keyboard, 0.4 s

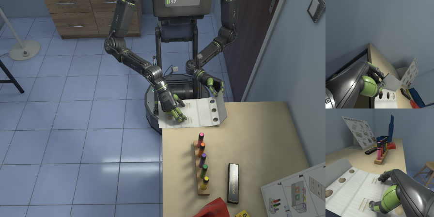R 67 951 663, 61 79 -5, 1 -8 -100, 68, tips 20 10 125, 24 91 126, 8 94 125, -10 40 65, -21 39 59. L 236 931 740, 2 0 -100, -99 -12 -2, 0, tips 19 -41 123, 27 -54 125, 5 -50 122, -10 -43 55, -22 -42 50. Base. Camera 967, -2 81 58, 100 3 0

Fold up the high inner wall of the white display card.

R> z6 L> a21 r19 i1 l27 thumb -1 0 0 middle 0 1 -1
